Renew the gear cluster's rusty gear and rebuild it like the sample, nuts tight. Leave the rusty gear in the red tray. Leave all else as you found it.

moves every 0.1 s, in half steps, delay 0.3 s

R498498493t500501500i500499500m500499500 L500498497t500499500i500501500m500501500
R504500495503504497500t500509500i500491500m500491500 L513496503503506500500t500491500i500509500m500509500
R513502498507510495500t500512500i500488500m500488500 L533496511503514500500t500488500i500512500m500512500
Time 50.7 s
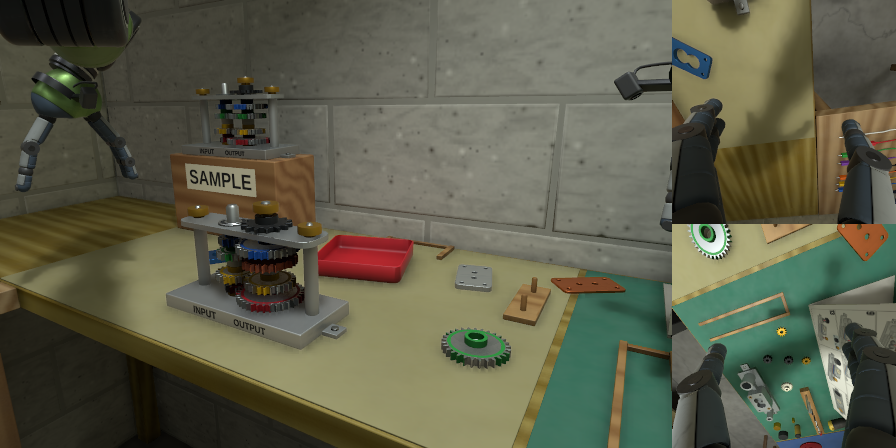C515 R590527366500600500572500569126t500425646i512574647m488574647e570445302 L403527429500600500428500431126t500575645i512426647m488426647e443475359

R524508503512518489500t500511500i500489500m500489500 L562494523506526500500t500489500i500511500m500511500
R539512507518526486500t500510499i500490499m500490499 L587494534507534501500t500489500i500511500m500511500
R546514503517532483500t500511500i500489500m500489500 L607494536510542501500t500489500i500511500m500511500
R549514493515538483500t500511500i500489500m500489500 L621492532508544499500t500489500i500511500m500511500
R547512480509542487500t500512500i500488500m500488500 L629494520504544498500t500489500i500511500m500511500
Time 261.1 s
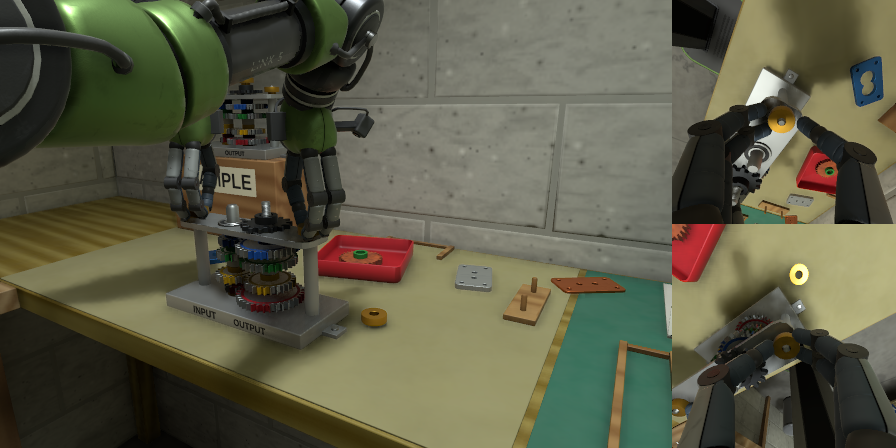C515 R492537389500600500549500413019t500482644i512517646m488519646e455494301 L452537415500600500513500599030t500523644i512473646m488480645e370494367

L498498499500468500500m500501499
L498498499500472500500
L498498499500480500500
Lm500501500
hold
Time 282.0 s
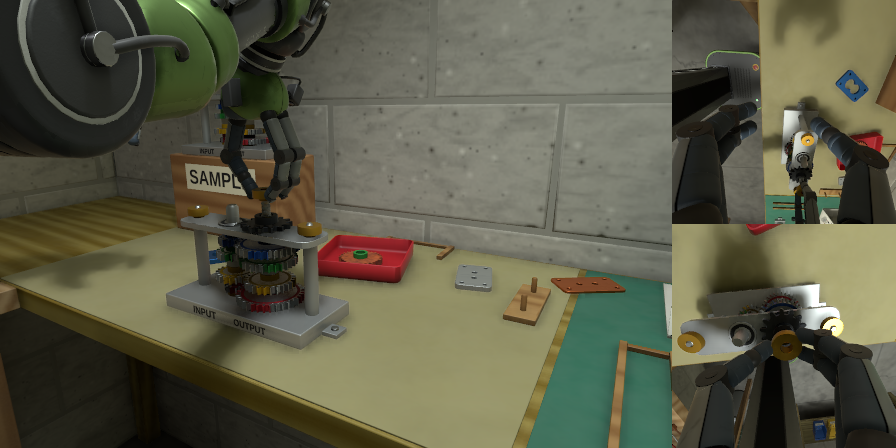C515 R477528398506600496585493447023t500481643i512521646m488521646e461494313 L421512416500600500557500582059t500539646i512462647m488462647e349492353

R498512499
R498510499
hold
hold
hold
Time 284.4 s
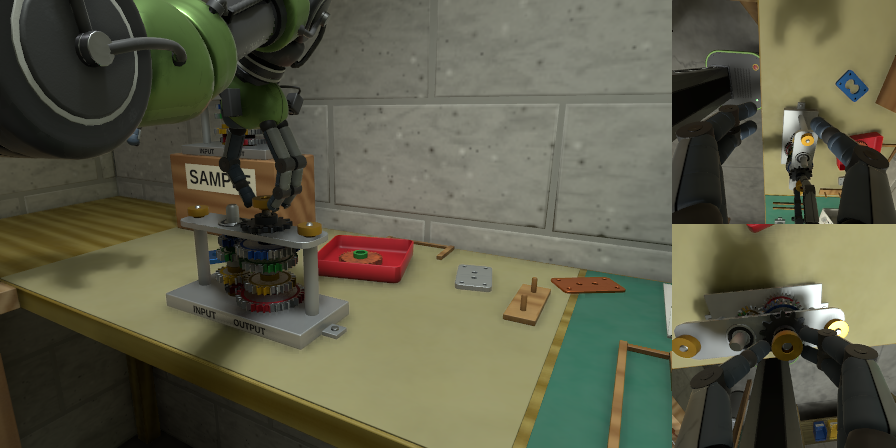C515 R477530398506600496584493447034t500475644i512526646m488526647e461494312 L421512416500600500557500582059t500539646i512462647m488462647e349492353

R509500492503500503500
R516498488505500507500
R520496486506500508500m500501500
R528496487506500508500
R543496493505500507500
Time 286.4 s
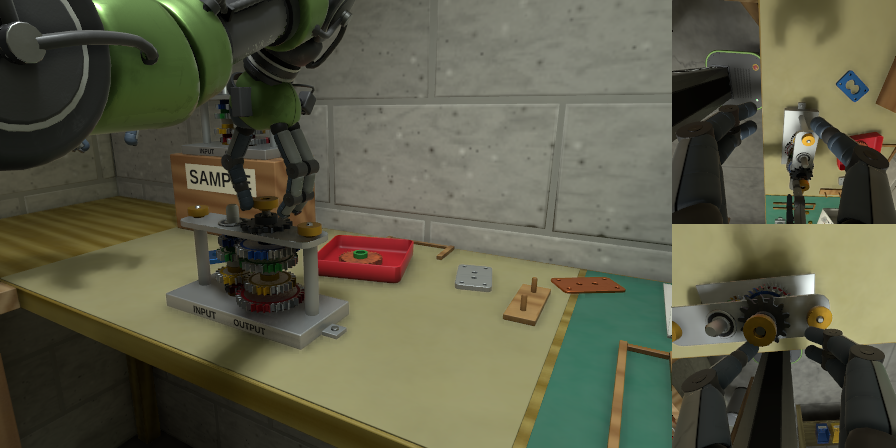C515 R481530391500600500585500447054t500460646i512531647m488531647e458495306 L421512416500600500557500582059t500539646i512462647m488462647e349492353

R525500493t500521498
R488500471t500515498
R455498458t500502500
R439498454t500496501
R432502459t500488502
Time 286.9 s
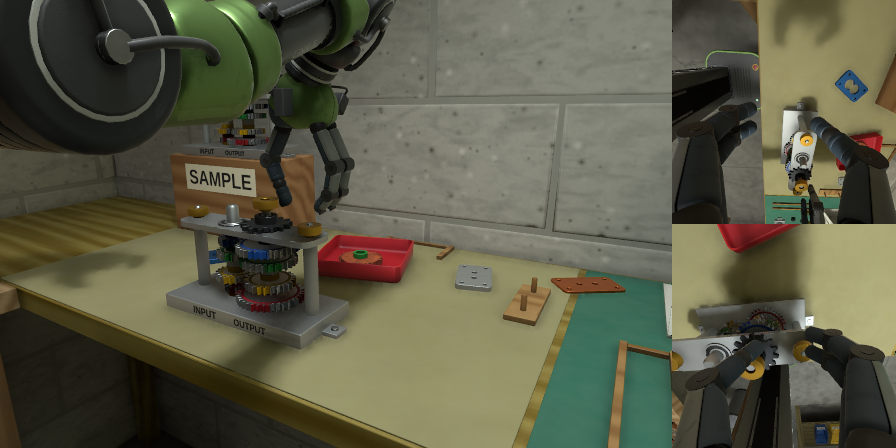C515 R491530397500600500585500447043t500470645i512531647m488531647e463494315 L422512416500600500557500582059t500539646i512462647m488462647e349492353

R440504474t500480504
R470504503t500476504
R507504528t500479503
R541502541t500495501
R559500544t500503500
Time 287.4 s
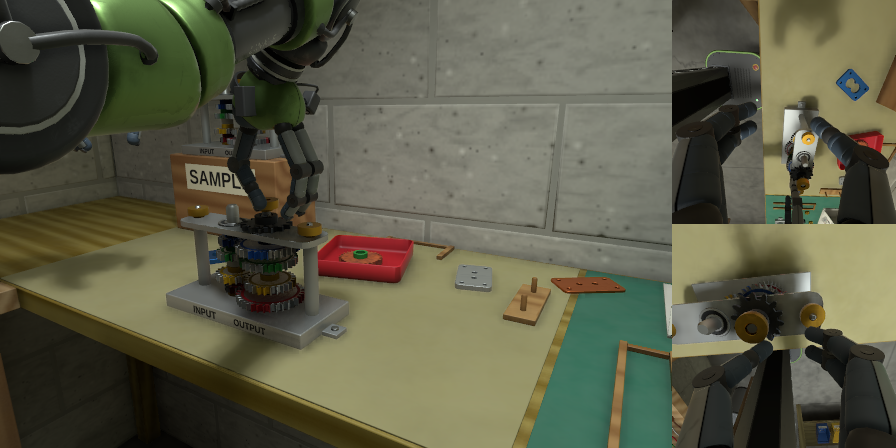C515 R480530388500600501585500447041t500473644i512531647m488531647e458494305 L422512415500600501557500582059t500539646i512462647m488462647e349492353

R566498537t500511499
R557500521t500518499
R525500493t500520498
R487500470t500514498
R455498458t500502500
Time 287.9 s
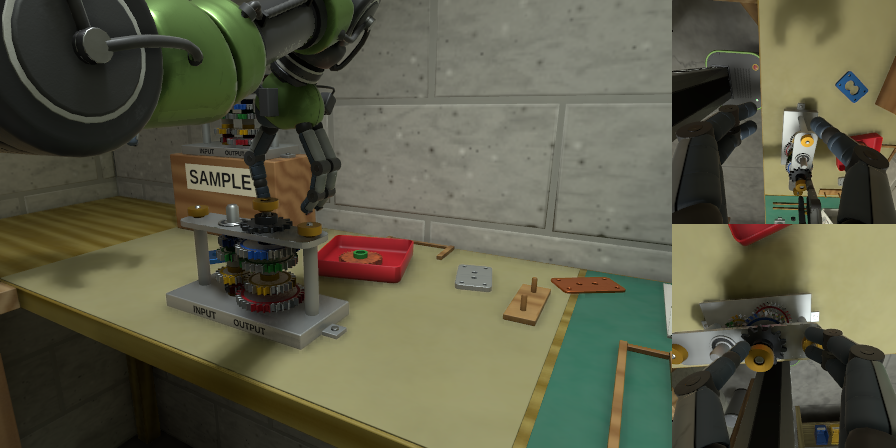C515 R488530397500600500585500447057t500456646i512531647m488531647e462494313 L421512416500600500557500582059t500539646i512462647m488462647e349492353

R439498454t500497501
R432502459t500489503
R439504473t500481504
R470504503t500476505
R507504528t500478503
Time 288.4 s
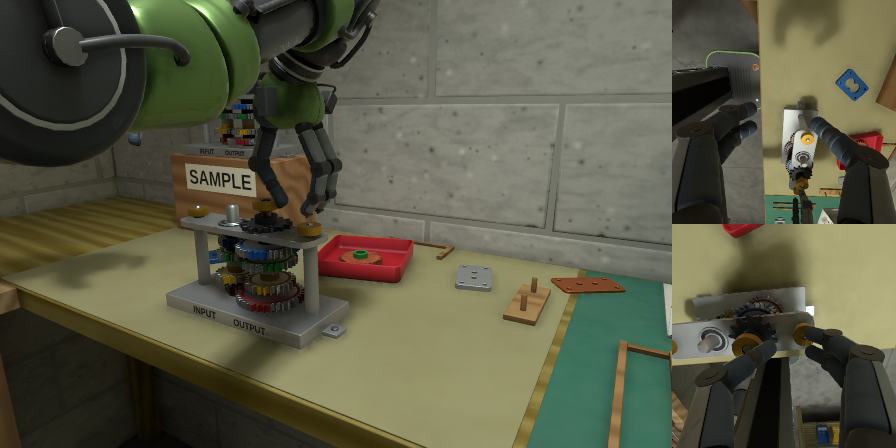C515 R486530391500600501584500446030t500484641i512531647m488531647e460494309 L422512415500600500557500582059t500539646i512462647m488462647e349492353

R541502541t500495501
R558500543t500503500
R566500537t500511499
R557500521t500518499
R525500493t500520498
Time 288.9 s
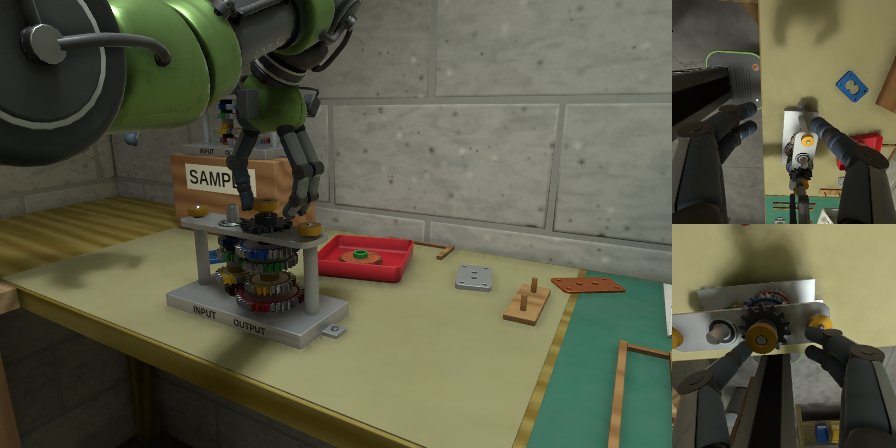C515 R482531393500600500585500447060t500454646i512531647m488531647e459495308 L421512416500600500557500582059t500539646i512462647m488462647e349492353

R488498471t500513498
R455498458t500502500
R438498456t500497501
R425502461t500489502
R430504476t500481504
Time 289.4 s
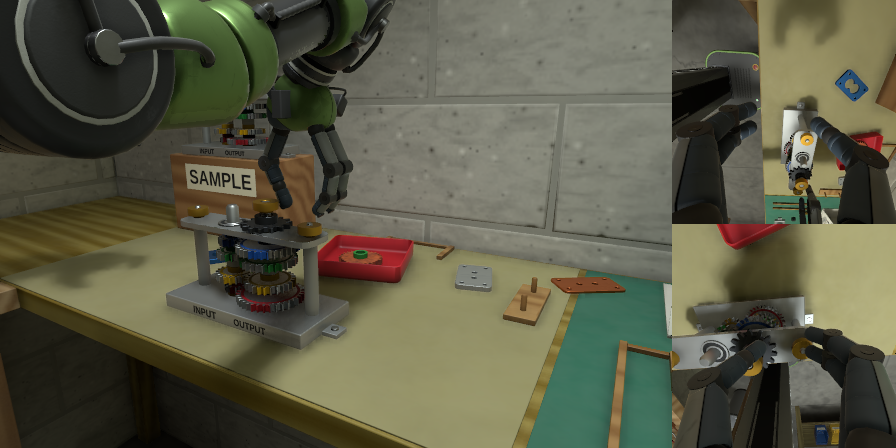C515 R490531395500600501584500446039t500475644i512531647m488531647e463494313 L422512416500600500557500582059t500539646i512462647m488462647e349492353

R465504506t500475505
R512502532t500478503
R550502544t500495501
R565500544t500504500
R554500529t500511499
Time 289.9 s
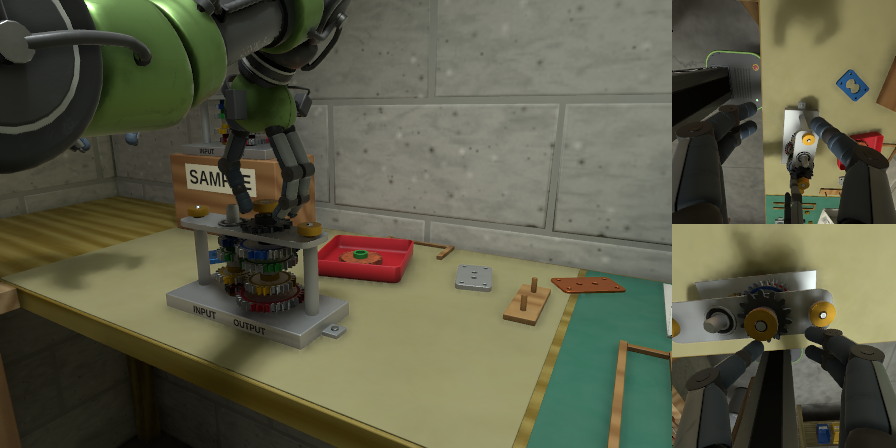C515 R479531390500600500585500447048t500465646i512531647m488531647e458495304 L421512415500600501557500582059t500539646i512462647m488462647e349492353

R533500511t500517499
Rt500517498
Rt500514498
hold
hold
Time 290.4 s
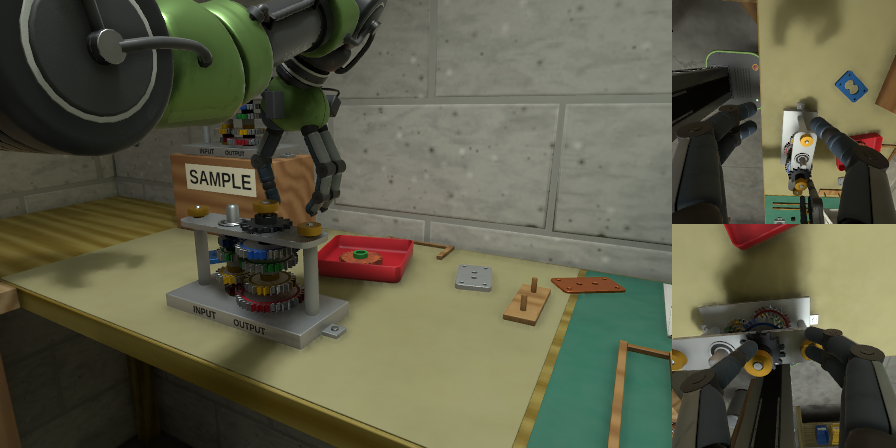C515 R488531398500600500585500447050t500464646i512531647m488531647e463494314 L421512416500600500557500582059t500539646i512462647m488462647e349492353

R508500497t500501500
R528500498t500498500
R522500490t500496501
R494500476t500494501
R459500461t500494501
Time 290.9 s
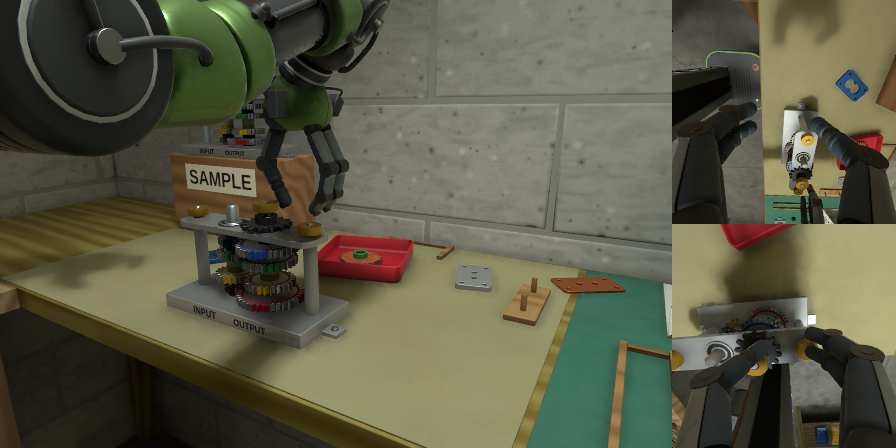C515 R489531397500600500584500447039t500475644i512531647m488531647e463494314 L421512416500600500557500582059t500539646i512462647m488462647e349492353

R435500453
R424500457
R420502470t500485503
R446502498t500479505
R492502525t500479504
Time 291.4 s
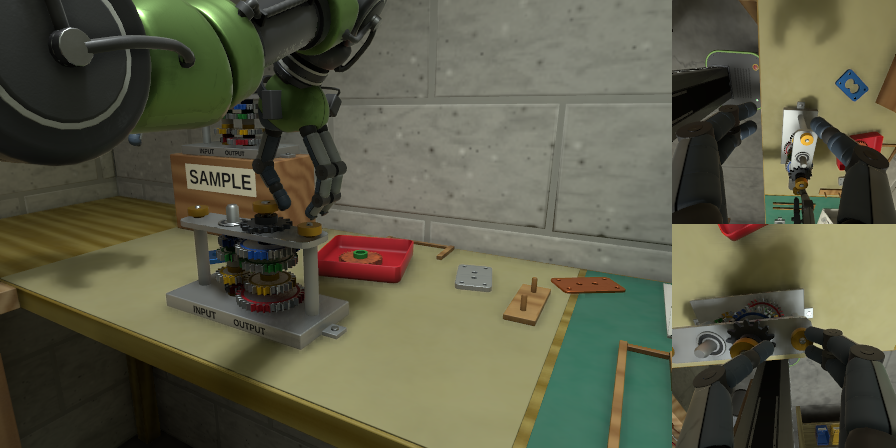C515 R487531391500600500584500446031t500482642i512531647m488531647e461494310 L422512416500600500557500582059t500539646i512462647m488462647e349492353

R537502540t500494501
R564502546t500503499
R573500538t500507499
R575500521t500515499
R546500493t500518498
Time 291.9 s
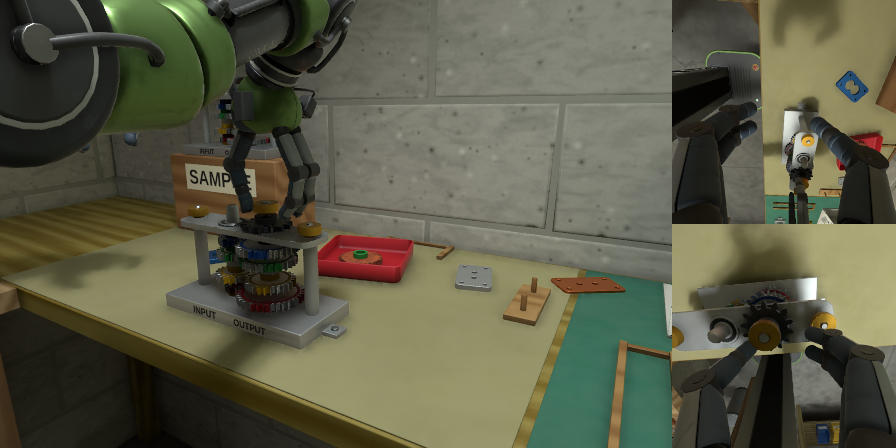C515 R481531393500600500585500447056t500458647i512531647m488531647e459495307 L421512416500600500557500582059t500539646i512462647m488462647e349492353

R501498472t500513498
R459498459t500502500
R433498455t500497501
R425500461
R422502474t500485503
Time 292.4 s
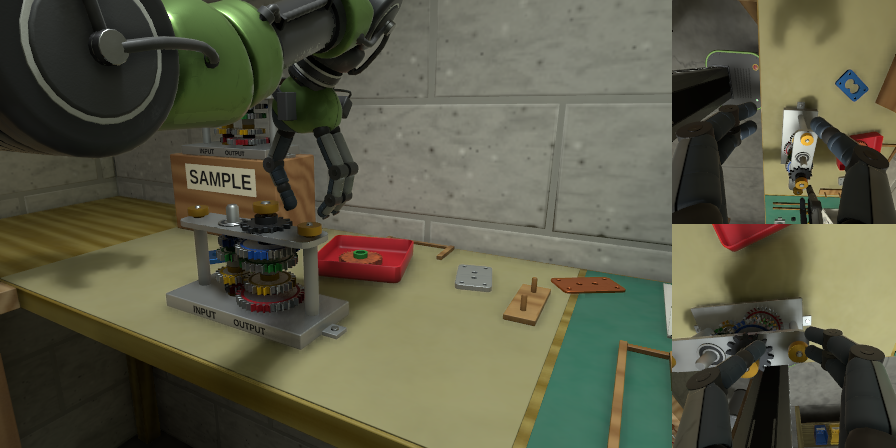C515 R491532395500600500585500447042t500472644i512531647m488531647e463494314 L422512416500600500557500582059t500539646i512462647m488462647e349492353

R449506498t500479504
R493502526t500478504
R535502539t500493501
R564500546t500502500
R572500537t500507499
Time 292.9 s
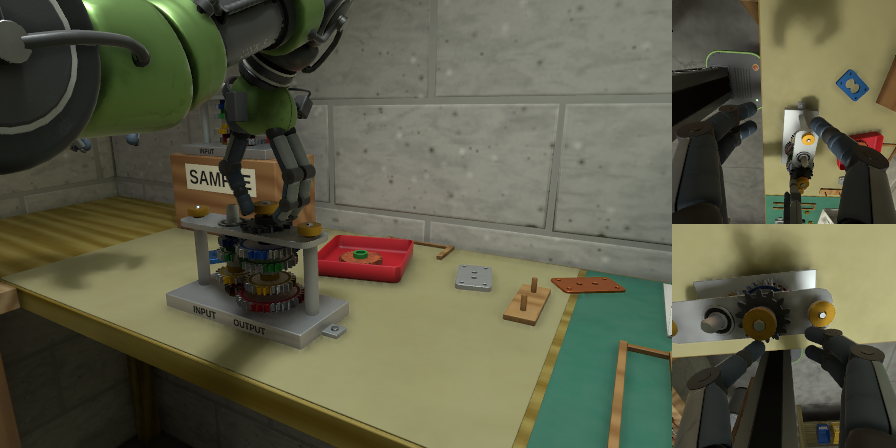C515 R479531389500600500585500447047t500467646i512531647m488531647e457495304 L421512415500600501557500582059t500539646i512462647m488462647e349492353

R575498521t500515499
R548500494t500519498
R504498471t500515498
R461498460t500503499
R433498455t500497501
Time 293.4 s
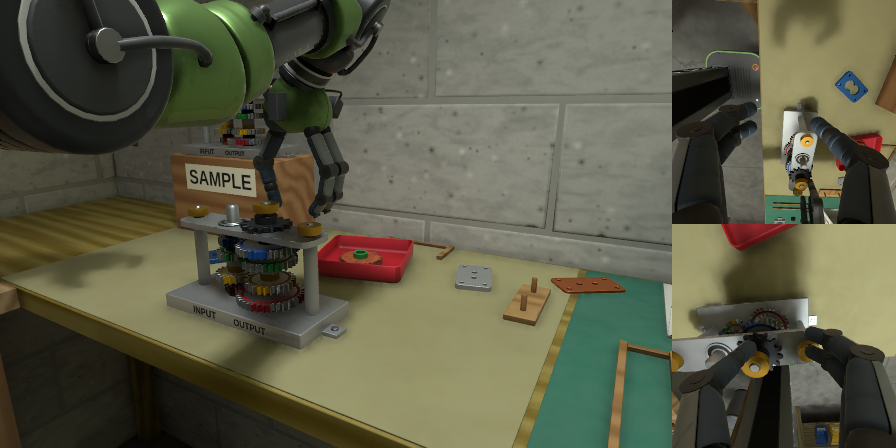C515 R490532398500600500585500447050t500464646i512531647m488531647e463494314 L421512416500600500557500582059t500539646i512462647m488462647e349492353

R425500461
R423504472t500485504
R449504498t500479505
R493502526t500478504
R535500539t500493500
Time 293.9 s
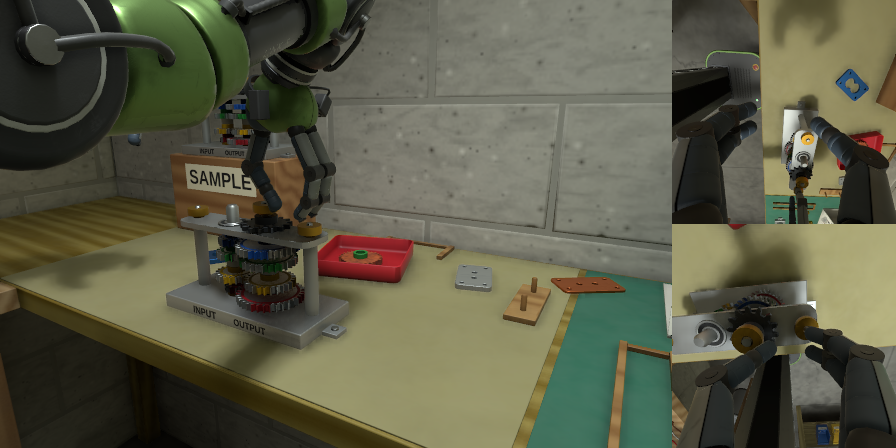C515 R483531389500600500584500446030t500484642i512531647m488531647e459494307 L422512415500600500557500582059t500539646i512462647m488462647e349492353

R564500546t500502499
R572500537t500507499
R576498522t500515499
R548500494t500519499
R504498471t500515498
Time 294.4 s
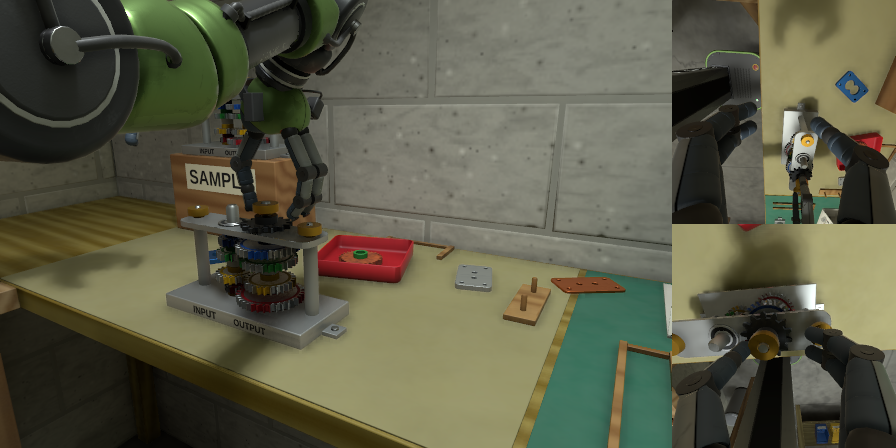C515 R484532395500600500585500447060t500454646i512531647m488531647e460494310 L421512416500600500557500582059t500539646i512462647m488462647e349492353

R459498459t500503500
R433498455t500498500
R427500459t500493501
R427504471t500485503
R445506496t500479505
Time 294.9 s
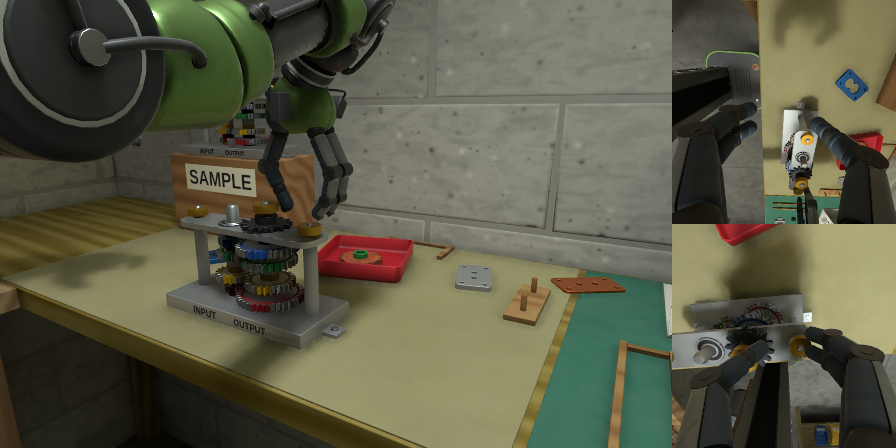C515 R489531393500600501584500446036t500478644i512531647m488531647e462494312 L422512416500600500557500582059t500539646i512462647m488462647e349492353

R465504525i500498500m500498500
R485504535t500495501i500499500m500499500
R495502536t500503499
R501500533t500505499
R500500527t500505499
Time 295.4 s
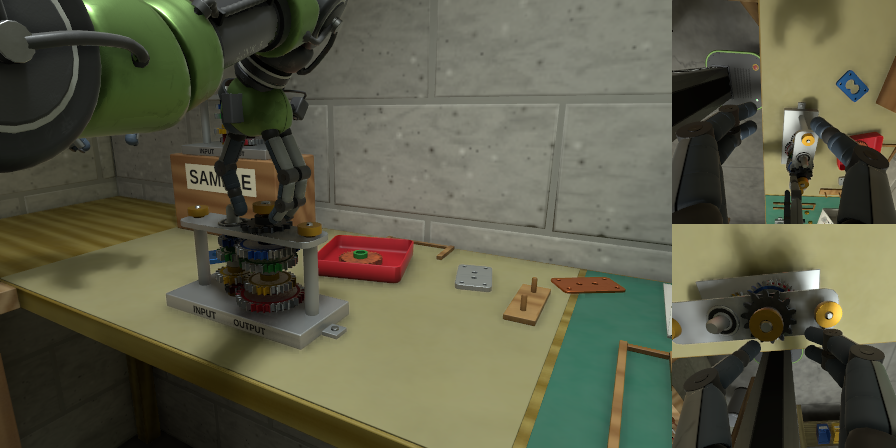C515 R477532392500600500585500447049t500464646i512530647m488530647e458495305 L421512416500600500557500582059t500539646i512462647m488462647e349492353

R501500520
hold
R499500504
hold
hold
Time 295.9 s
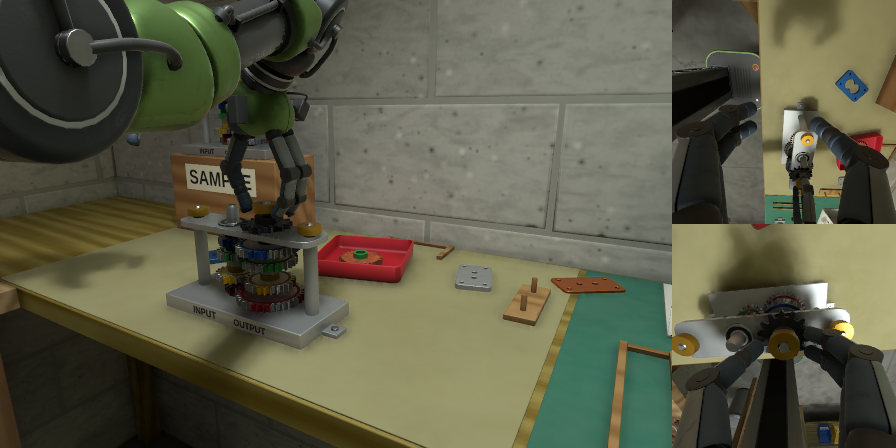C515 R478532397500600500585500447044t500469645i512530647m488530647e460494310 L421512416500600500557500582059t500539646i512462647m488462647e349492353

Rt500505500i500495500m500495500
Rt500511500i500488500m500488500
Rt500511500i500488500m500488500
Rt500504499i500496499m500496499
Rt500515494i500489496m500488496
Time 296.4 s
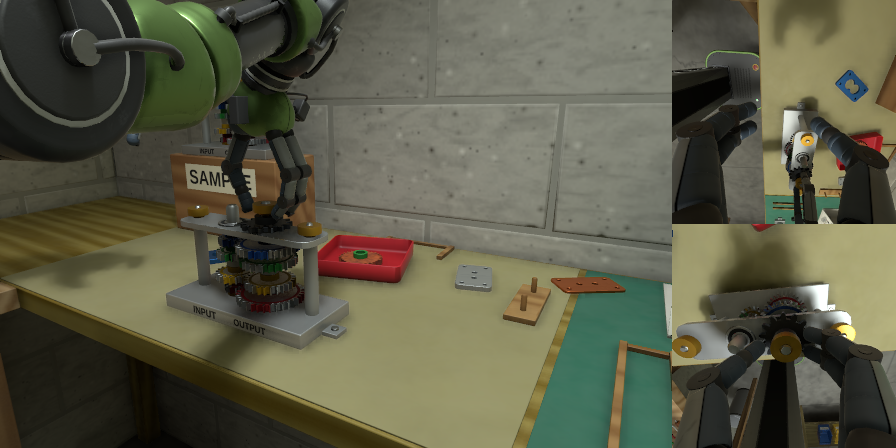C515 R478532398500600500585500447039t500472645i512528647m488528647e460494310 L421512416500600500557500582059t500539646i512462647m488462647e349492353

Rt500528486i500479491m500478491
Rt500533482i500474489m500472488
hold
Rt500532483i500474489m500471487
hold
hold
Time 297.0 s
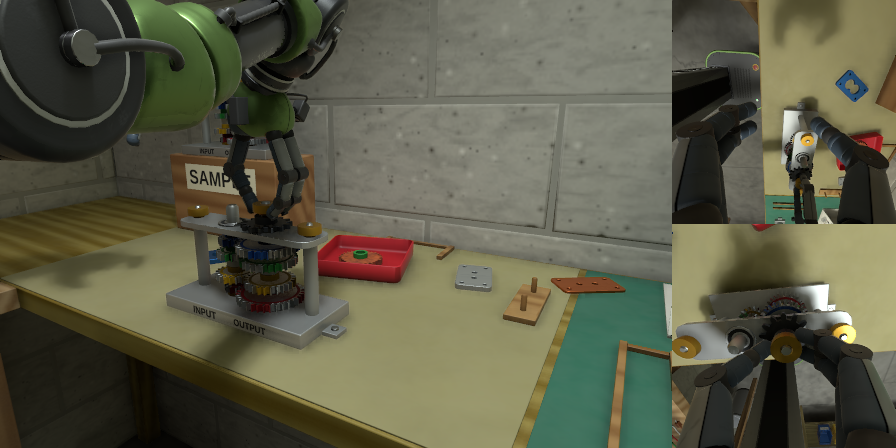C515 R478533398500600500585500447024t500480644i512520646m488522646e460494310 L421512416500600500557500582059t500539646i512462647m488462647e349492353

R498496496500504500500
R500496497500506500500
R500496497500510500500
R498496496500514500500
R498496496502516501500
R498498496502518501500
R498498496500520500500
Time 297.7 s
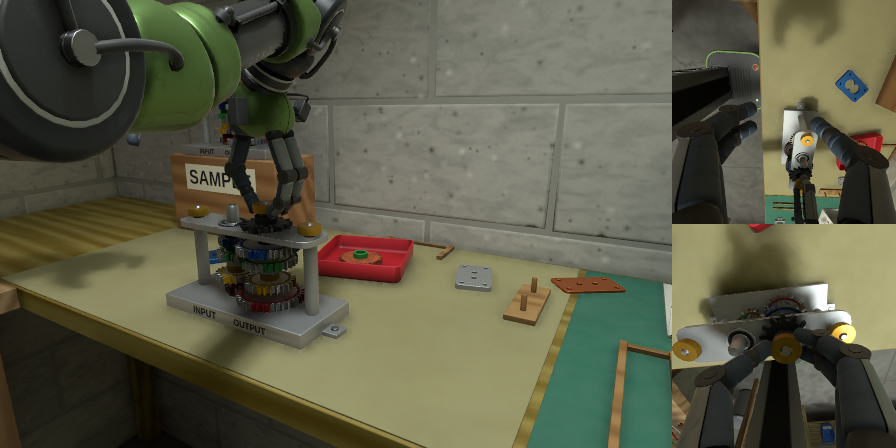C515 R478533398500600500583500444023t500480644i512519645m488522646e460494310 L421512416500600500557500582059t500539646i512462647m488462647e349492353

R498498496500520500500
R497496495500520500500i500477490m500470487
R497498495500520500500
R495498496500518500500
R495498496500518500500
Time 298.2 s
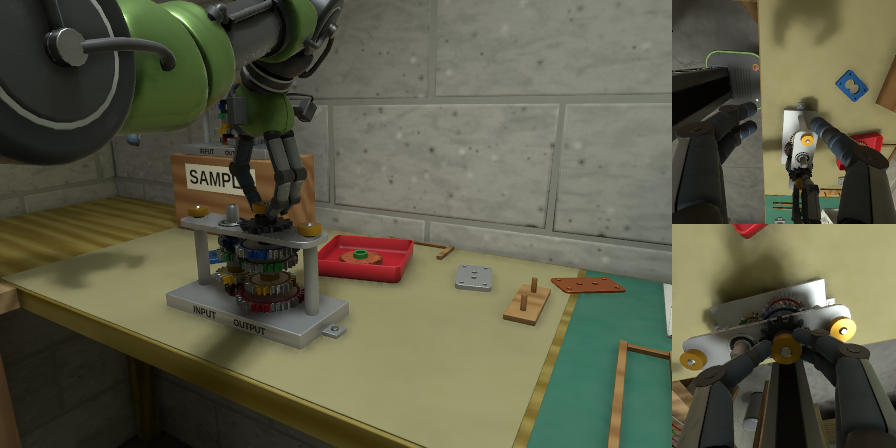C515 R478533398500600500575500434023t500480643i512518645m488522646e459494308 L421512416500600500557500582059t500539646i512462647m488462647e349492353

R495496496500516500500
R495498496500512500500
R495498496502508501500
hold
hold
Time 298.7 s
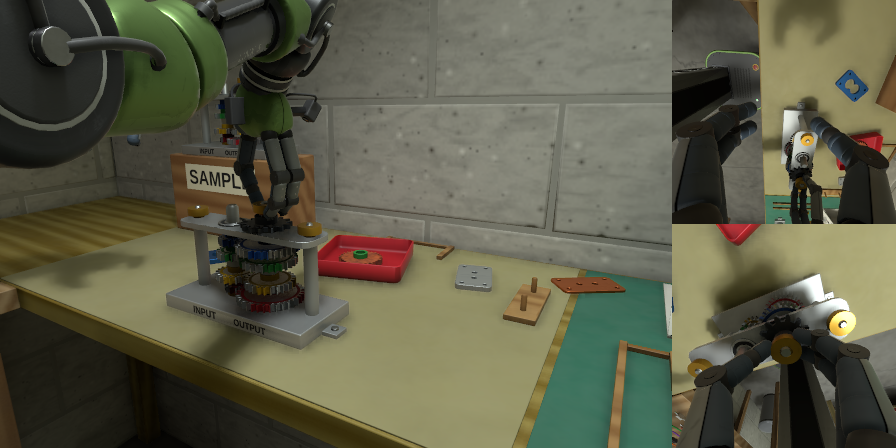C515 R478533398500600500567499426023t500480643i512518645m488522646e459495306 L422512416500600500557500582059t500539646i512462647m488462647e349492353

hold
R498498499500500500500
Ri500478490m500469486
hold
R497498497
R498498499500500500500
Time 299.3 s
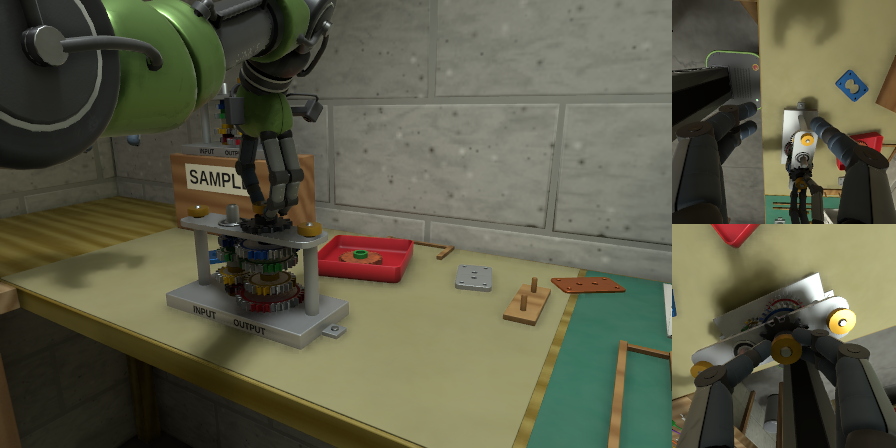C515 R478533398500600500565500424022t500480643i512517645m488522646e458495306 L422512416500600500557500582059t500539646i512462647m488462647e349492353

hold
hold
hold
Rt500523490i500484494m500477491
Rt500507498i500495499m500493498
Rt500499500i500501500m500501500
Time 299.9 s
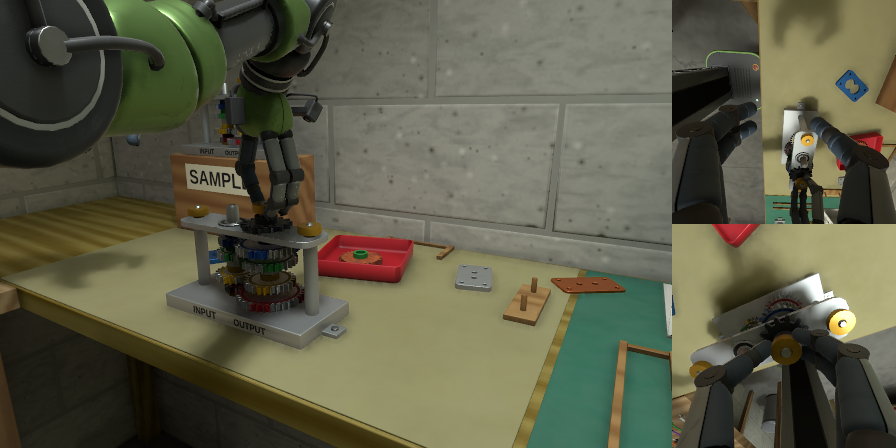C515 R478533398500600500566500425024t500480644i512518646m488523647e459495307 L421512416500600500557500582059t500539646i512462647m488462647e349492353

Rt500498500i500502500m500502500
Rt500497500i500503500m500503500
Rt500496500i500505500m500503500
Rt500493501i500508500m500504500
Rt500495501i500508500m500502500
Ri500505500
Rt500498501
hold
R498498496500496500500
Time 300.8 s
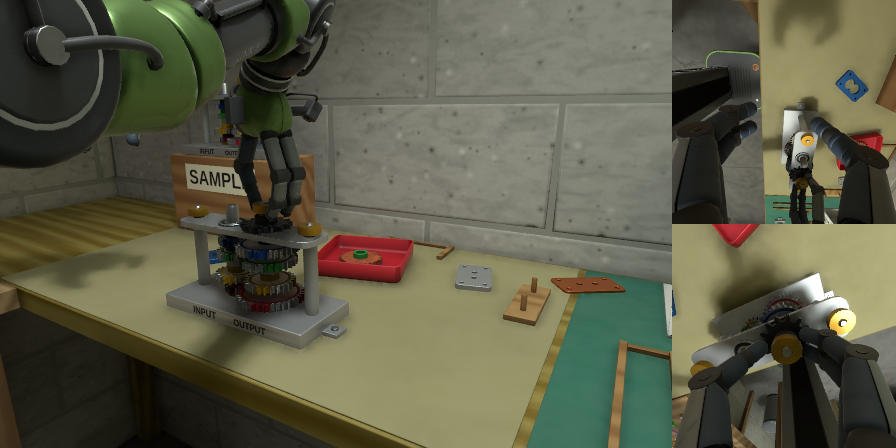C515 R478533398500600500565500424038t500472644i512526646m488528647e459495307 L421512416500600500557500582059t500539646i512462647m488462647e349492353

R495498493500490500500
R495498493500480500500
R495498496500472500500
R498498499500466500500
R498498499500466500500
R498498499500472500500
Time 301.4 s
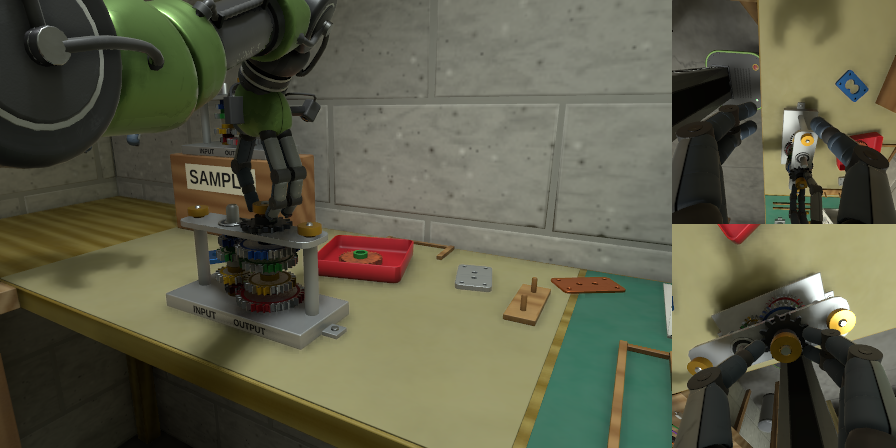C515 R478533398500600500569500428041t500470645i512529646m488528647e459495307 L421512416500600500557500582059t500539646i512462647m488462647e349492353

R498500499500478500500
hold
R500498497
hold
hold
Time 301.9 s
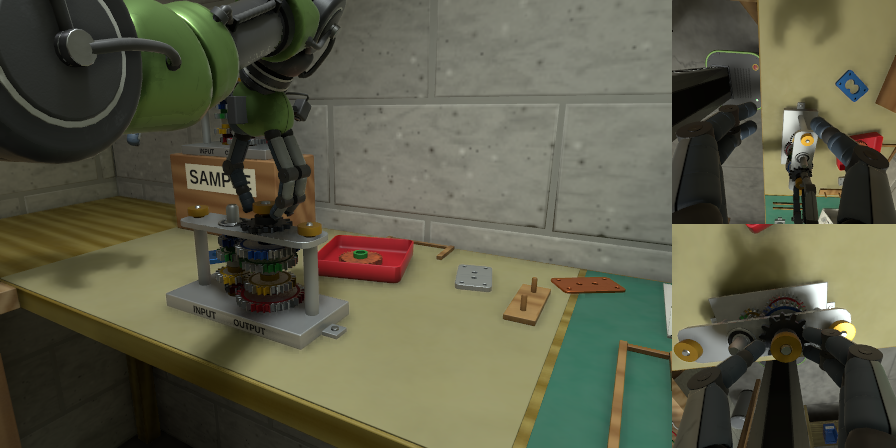C515 R478532398500600500584500445041t500470645i512529646m488528647e460494310 L421512416500600500557500582059t500539646i512462647m488462647e349492353

Rt500501500m500499500
Rt500509500i500492501m500491500
Rt500511500i500489501m500489500
Rt500505500i500496500m500497500
Rt500509497i500493498m500492498
Rt500522490i500485494m500482493
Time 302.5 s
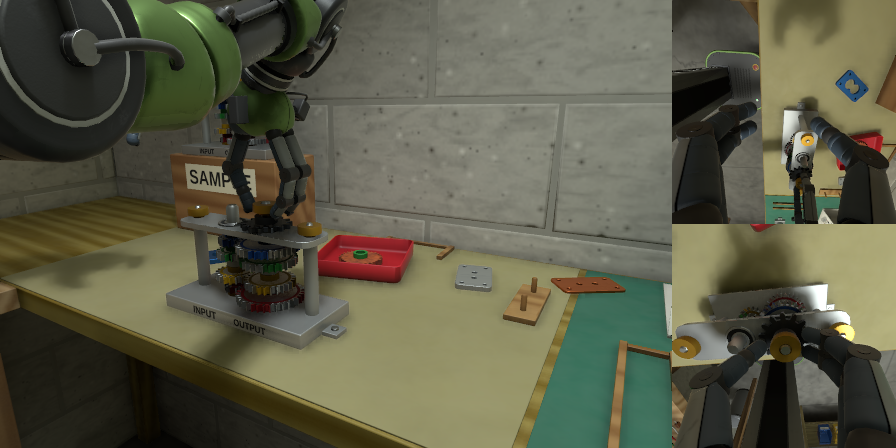C515 R478532398500600500584500446034t500475645i512526647m488525647e460494310 L421512416500600500557500582059t500539646i512462647m488462647e349492353

Rt500528485i500479491m500476490
Rt500523490i500484494m500480493
Rt500526488i500481493m500477491
Rt500528485i500479491m500474489
R500498497502500501500t500532482i500476489m500472487
hold
Rt500531483
Ri500476490
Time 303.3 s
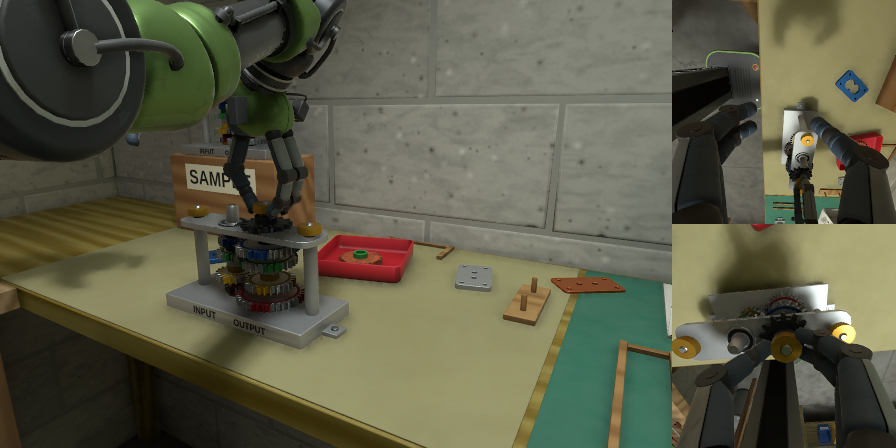C515 R478533398501600500585499447023t500480644i512520646m488521646e460494310 L421512416500600500557500582059t500539646i512462647m488462647e349492353

R500498497500504500500
R500498497500508500500
R500498497500514500500
R500498497500518500500
R500498497500520500500
R500498497502520501500
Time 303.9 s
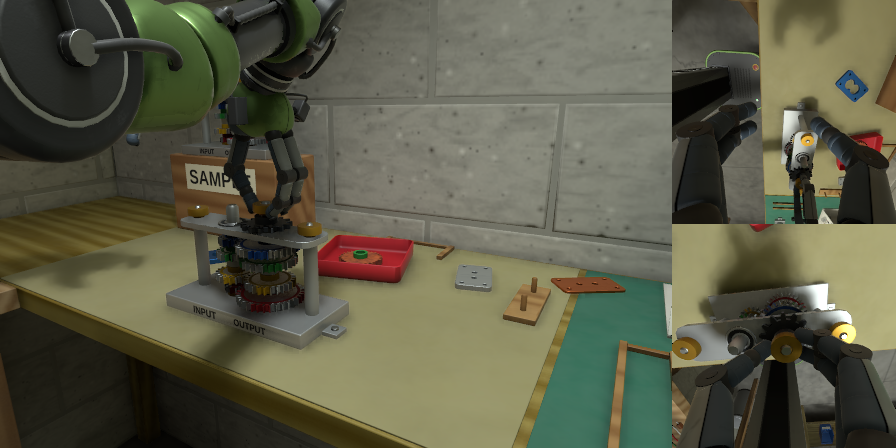C515 R478533398500600500583500445023t500480644i512520645m488521646e460494310 L421512416500600500557500582059t500539646i512462647m488462647e349492353

R500496497502518501500
R500498497502514501500
hold
hold
hold
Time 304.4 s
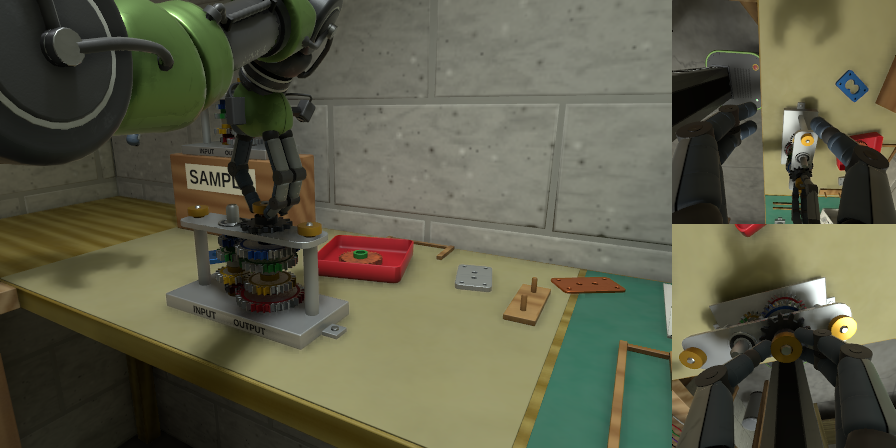C515 R478533398500600500576500435023t500480644i512520645m488521646e459494308 L421512416500600500557500582059t500539646i512462647m488462647e349492353

R500498497500506500500
R500498497500510500500
R500498497500516500500
R500496497500520500500
R500496497500522500500
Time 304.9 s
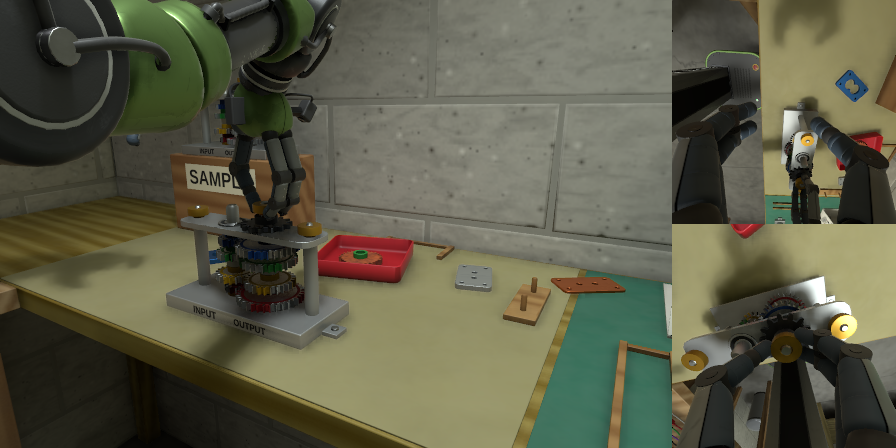C515 R478533398500600500574500433023t500480644i512520645m488521646e459494308 L421512416500600500557500582059t500539646i512462647m488462647e349492353

R500498497502522501500
R500498497502518501500
R498498496502514501500i500478490m500470486
R497498495500510500500
hold
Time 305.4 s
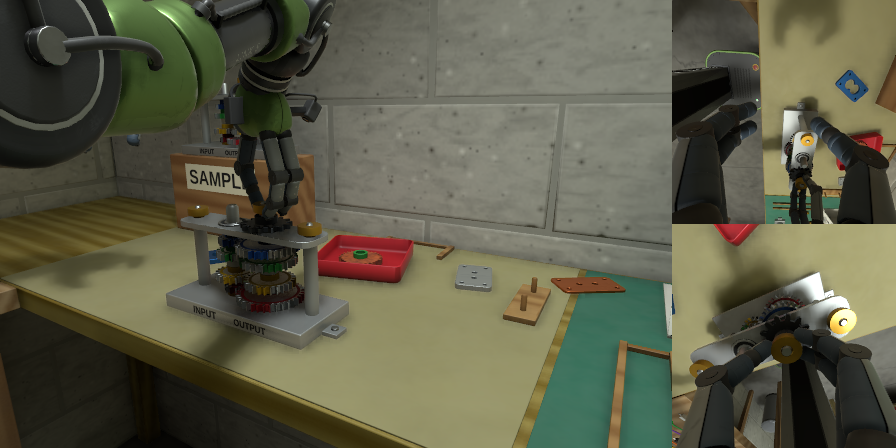C515 R478533398500600500565500424023t500481644i512518645m488522646e459495306 L421512416500600500557500582059t500539646i512462647m488462647e349492353

hold
Ri500480492m500469486
hold
hold
R497498497500500500500
hold
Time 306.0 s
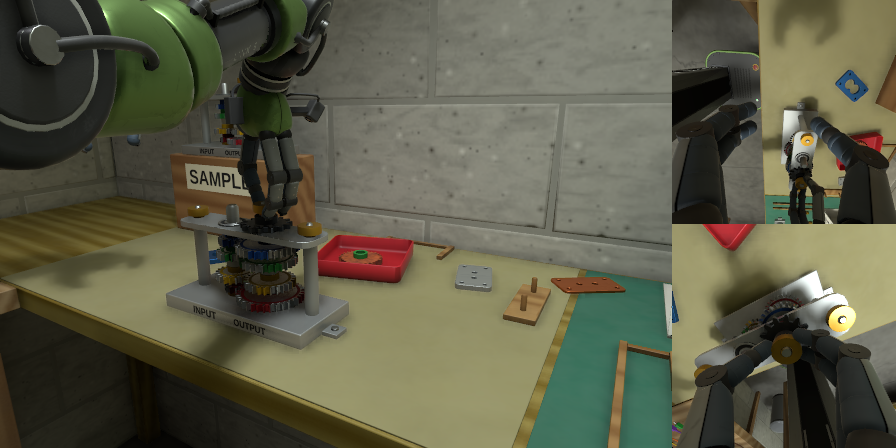C515 R478533398500600500561500421022t500481644i512518645m488522646e458495305 L422512416500600500557500582059t500539646i512462647m488462647e349492353

hold
hold
R498498499
hold
hold
hold
R498498499500500500500
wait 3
Rt500524489i500484494m500474489
Rt500510497i500494498m500489497
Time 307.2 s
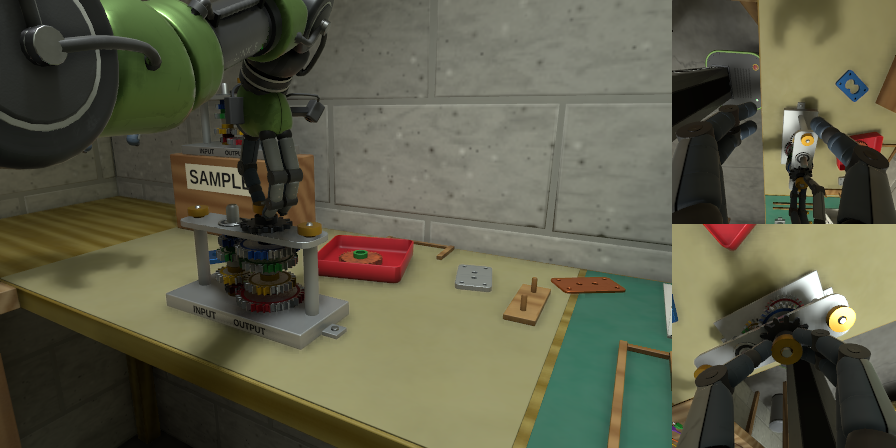C515 R478533399500600499561499421022t500481643i512518645m488523646e459495306 L421512416500600500557500582059t500539646i512462647m488462647e349492353

Rt500499500i500501500m500501500
Rt500498500i500502500m500502500
Rt500497500i500502500m500502500
Rt500497500i500503500m500503500
Rt500497500i500503500m500503500
hold
Rt500498500i500503500m500501500
Rt500497501i500504500
Rt500497501i500504501
R497500495t500497501
R494498492
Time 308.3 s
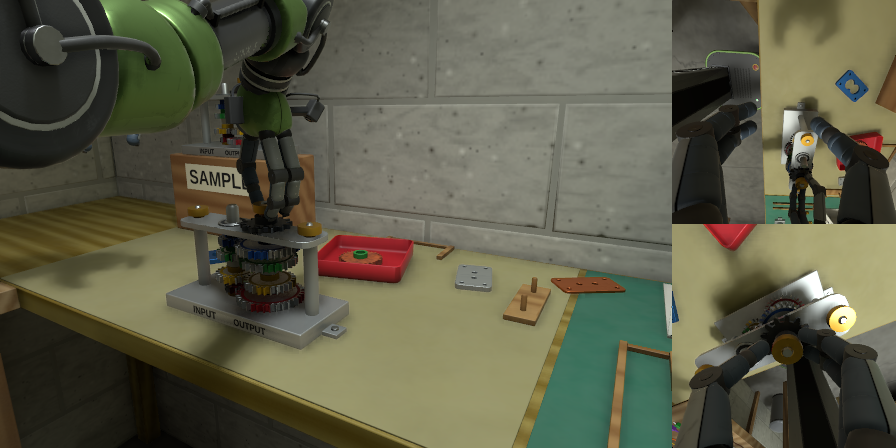C515 R478533399500600499561499421034t500475644i512524646m488528647e459495306 L421512416500600500557500582059t500539646i512462647m488462647e349492353

hold
hold
R497498497
hold
hold
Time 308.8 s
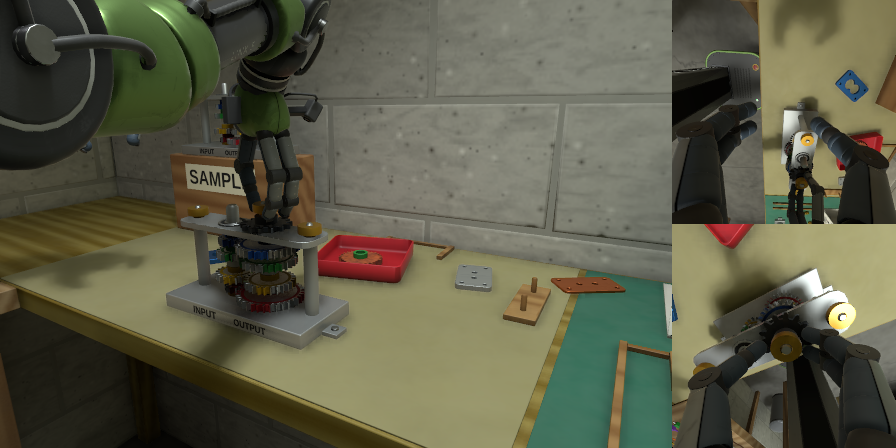C515 R478532398500600499561499421039t500472645i512527647m488528647e458495305 L421512416500600500557500582059t500539646i512462647m488462647e349492353

hold
Rt500507501i500492500m500492500
Rt500502500i500498500m500498500
Rt500513496i500489497m500489497
Rt500505500i500499500m500495500
Rt500503501m500499500
Rt500510497i500491497m500492498
Rt500523489i500479492m500481493
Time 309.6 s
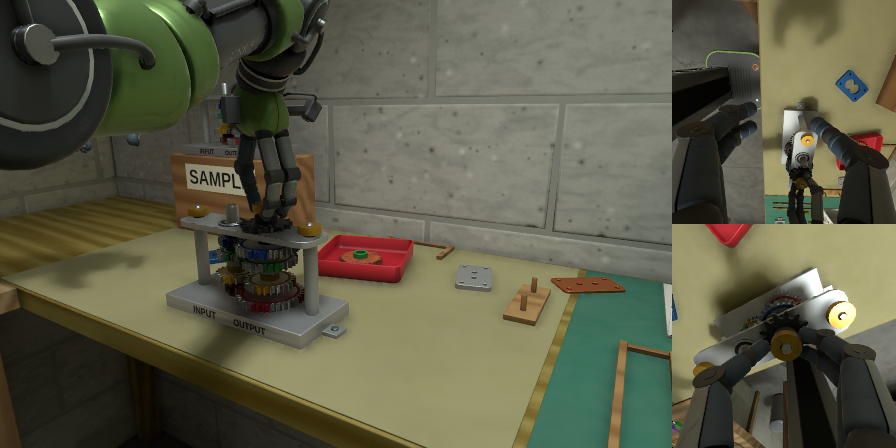C515 R477532398500600499561499421030t500477645i512524646m488524646e458495305 L421512416500600500557500582059t500539646i512462647m488462647e349492353

Rt500524488i500478492m500480492
Rt500524489i500478493m500480493
Ri500478492
hold
hold
